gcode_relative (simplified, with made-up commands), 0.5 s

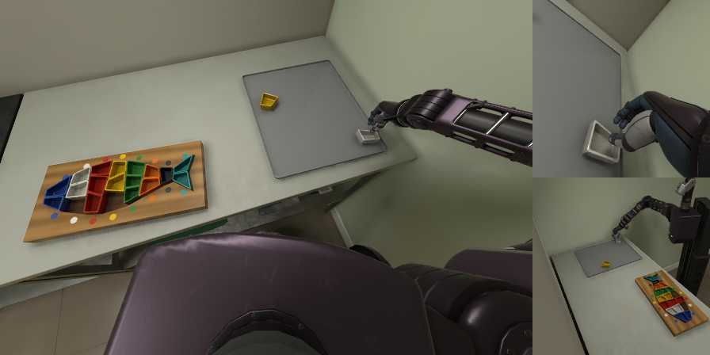R 525 -292 54, 5 0 -100, 100 -2 5, 15, tips 13 25 105, 20 52 106, 5 53 105, -8 34 55, -18 33 50. Base. Camera 110 3 500, 41 5 -91, 11 -99 0

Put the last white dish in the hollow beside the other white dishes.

G91 G1 X0.5 Y0.6 Z-24.3 A0.0 B0.0 C0.0 S3.9
M100 (thumb) -0.1 5.9 0.0
M100 (index) 0.0 -6.8 -0.1
M100 (middle) 0.0 -4.8 0.1
